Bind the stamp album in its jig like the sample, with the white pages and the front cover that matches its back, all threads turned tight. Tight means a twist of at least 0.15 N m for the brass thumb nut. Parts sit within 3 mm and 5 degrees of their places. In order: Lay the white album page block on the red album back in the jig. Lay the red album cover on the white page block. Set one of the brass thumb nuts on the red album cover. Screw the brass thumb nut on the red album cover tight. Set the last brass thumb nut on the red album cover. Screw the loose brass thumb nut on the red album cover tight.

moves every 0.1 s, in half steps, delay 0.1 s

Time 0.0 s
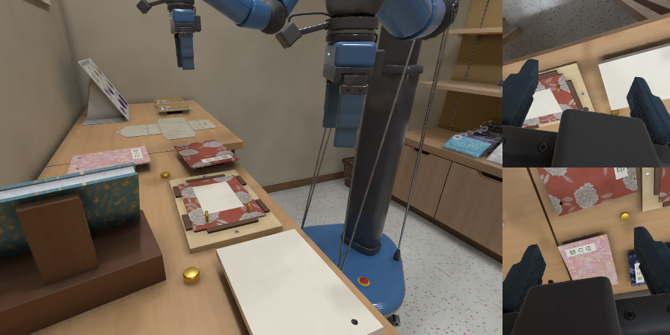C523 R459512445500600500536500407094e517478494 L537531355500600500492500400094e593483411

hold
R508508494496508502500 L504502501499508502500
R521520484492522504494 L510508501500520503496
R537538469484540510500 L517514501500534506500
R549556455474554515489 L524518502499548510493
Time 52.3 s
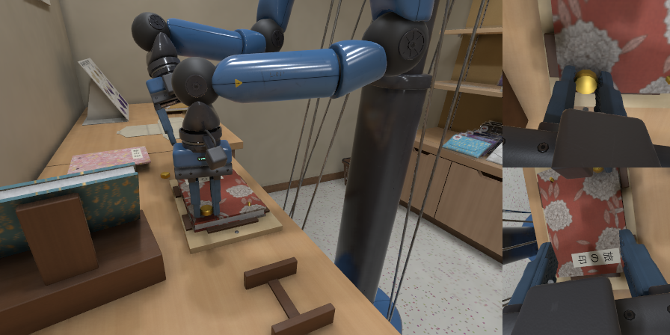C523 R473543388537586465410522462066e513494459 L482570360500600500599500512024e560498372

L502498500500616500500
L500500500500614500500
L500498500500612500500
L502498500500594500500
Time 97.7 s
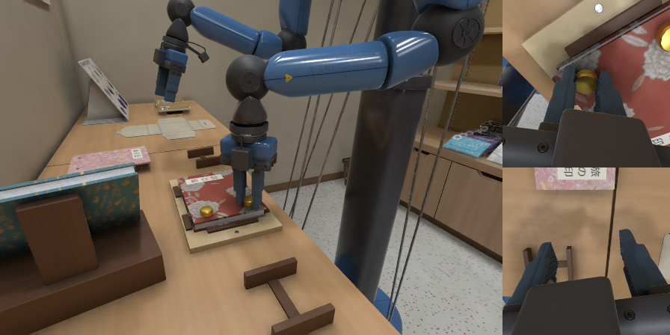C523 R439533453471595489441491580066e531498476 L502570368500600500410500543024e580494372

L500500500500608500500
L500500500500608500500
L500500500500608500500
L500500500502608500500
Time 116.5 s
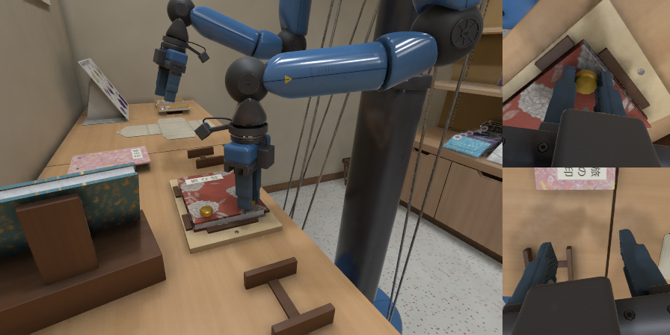C523 R439533453471595489441491580066e531498476 L502570368501600500446501416023e580494372

L500500500500614502500
L500500500500614500500
L500500500500614500500
L500500500500614500500
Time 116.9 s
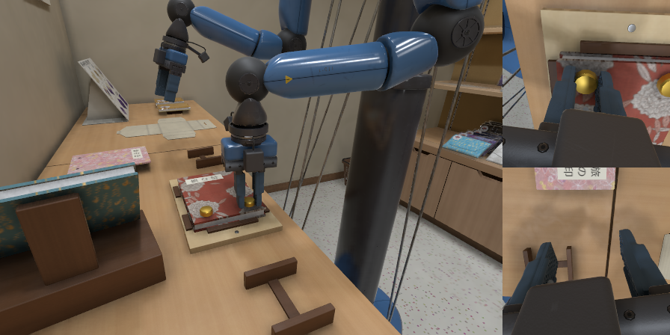C523 R439533453471595489441491580066e531498476 L502570368500600500401500486023e580494372

L500500500500614500500
L500500500500616500500
L500500500500616500500
L500500500500614500500
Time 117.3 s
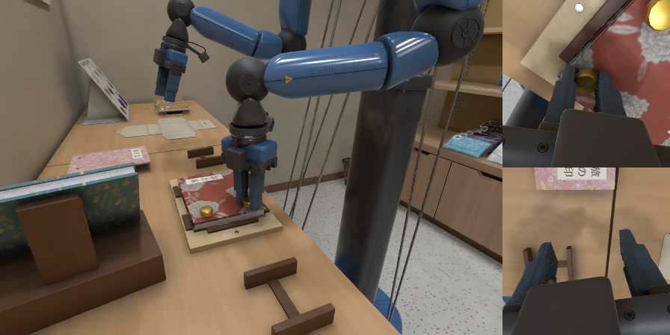C523 R439533453471595489441491580066e531498476 L502570368500600500426500567023e580494372

L500500500500614500500
L500500500500614500500
L500500500500614500500
L500500500502616500500
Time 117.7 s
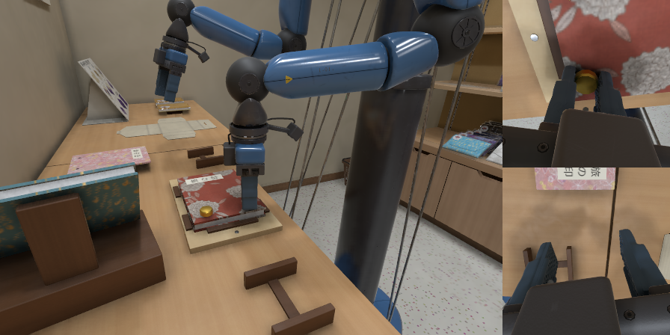C523 R439533453471595489441491580066e531498476 L502570368500600500503500600023e580494372

L500500500502616500500
L500500500500614500500
L500500500500614500500
L500500502500614500500
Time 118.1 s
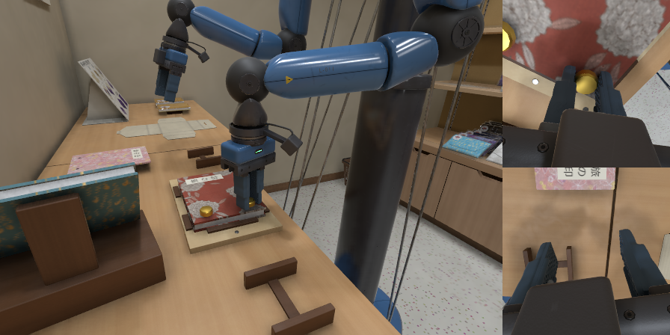C523 R439533453471595489441491580066e531498476 L502570368500600500579500561023e580494372

L500500502500614500500
L500500500500614500500
L500500500500616500500
L500500500500616500500
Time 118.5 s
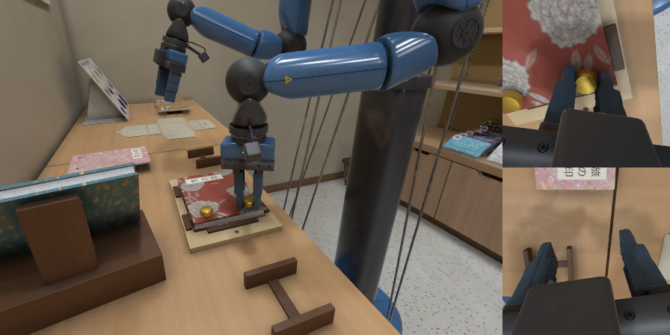C523 R439533453471595489441491580066e531498476 L502571368500600500598500479023e580494372

L500500500500614500500
L500500500500610500500
L500500500502594500500
L500500500502570500511
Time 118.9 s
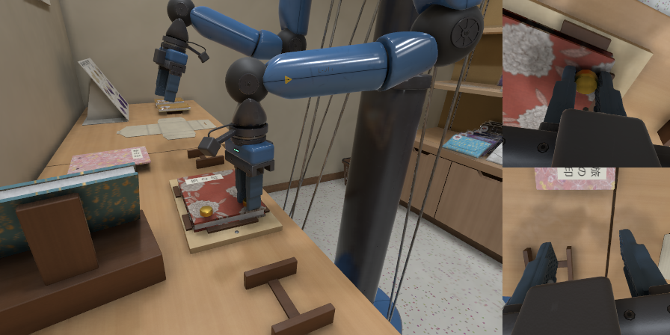C523 R439533453471595489441491580066e531498476 L502571368500600500549500413023e580494372

L500500500500536500500
L500500500500504500500
L500500500500462500500
L500498500500424500500
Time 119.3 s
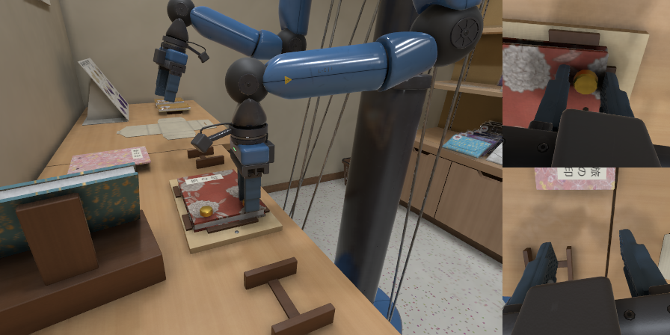C523 R439533453471595489441491580066e531498476 L502571368500600500533500406034e580494372

L500498500500402500500
L502500500500390500500
L502500500500386500500
L500500500500386500500
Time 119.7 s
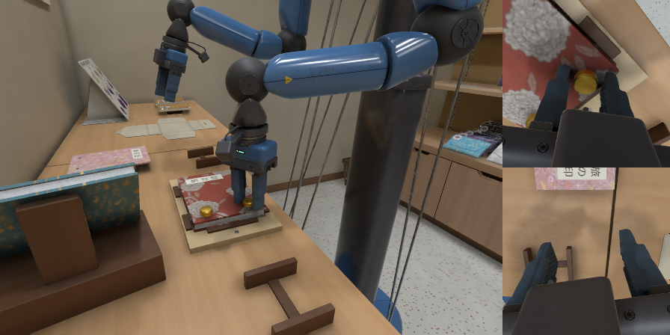C523 R439533453471595489441491580066e531498476 L502571368500600500589500454034e580494372

L500500500500384500500
L500500500500384500500
L500500500500386500500
L500500500500386498500
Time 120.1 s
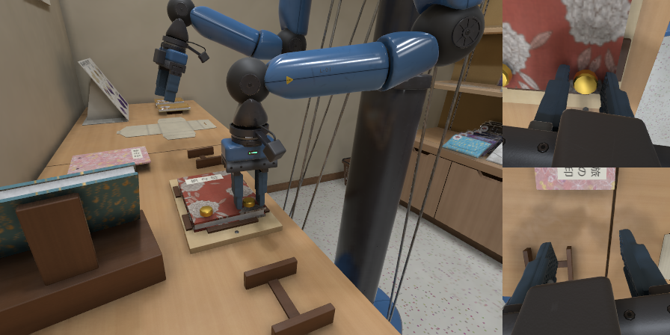C523 R439533453471595489441491580066e531498476 L502571368500600500592500539034e580494372

L500498500500384498500
L500498500500384500500
L500500500498384500500
L500500500500384500500
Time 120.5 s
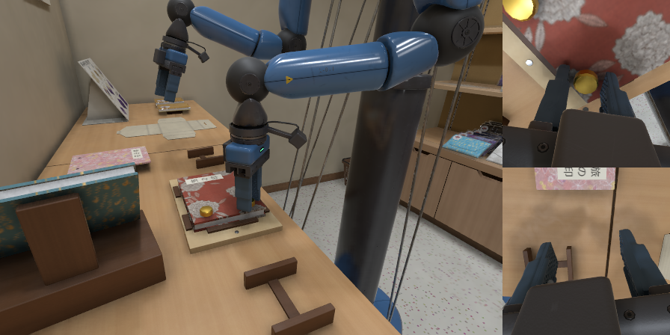C523 R439533453471595489441491580066e531498476 L502570368500600500528500596034e580494372

L500500500500384500500
L500500500500384500500
L500500500500386500500
L500500500500386500500
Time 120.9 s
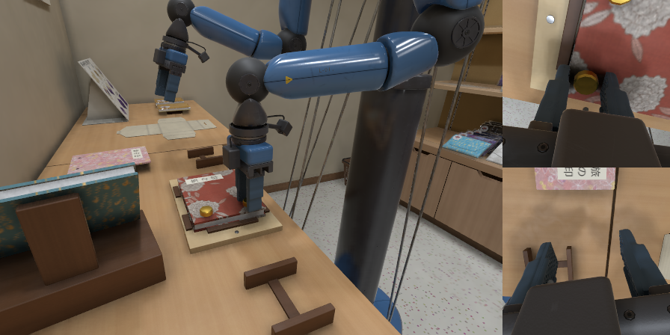C523 R439533453471595489441491580066e531498476 L502571368500600500444500583034e580494372

L500500500500386500500
L500498500500384500500
L500498500500384500500
L500500500500386500500
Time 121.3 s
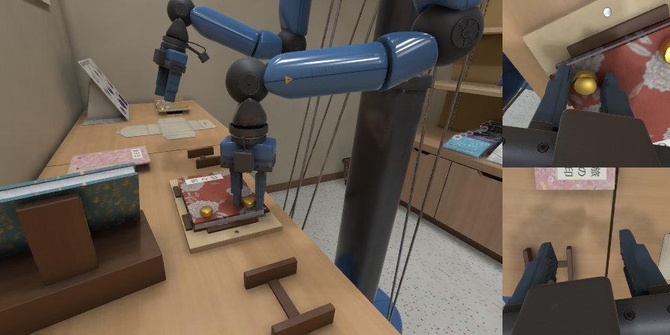C523 R439533453471595489441491580066e531498476 L502570368500600500400500510034e580494372

L502500502500386500500
L502500502500384500500
L500500500500384500500
L500500500500390500480
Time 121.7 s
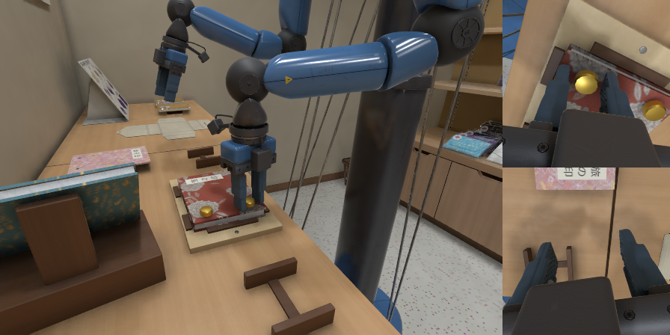C523 R439533453471595489441491580066e531498476 L502571368500600500429500430034e580494372

L500498500500416500500
L500498500500448500500
L500500500500476500500
L500500500500492500500
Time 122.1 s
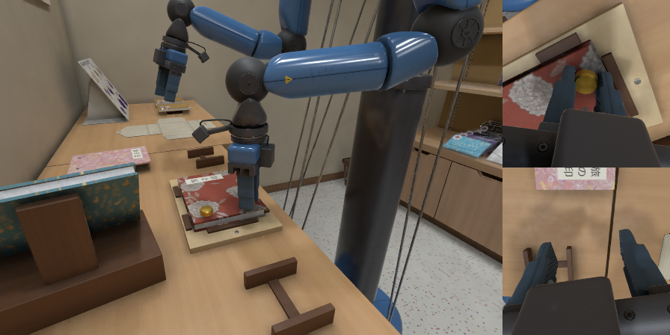C523 R439533453471595489441491580066e531498476 L502570368500600500476500403024e580494372

hold
hold
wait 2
L500500500500550500500
L500500500500598500500
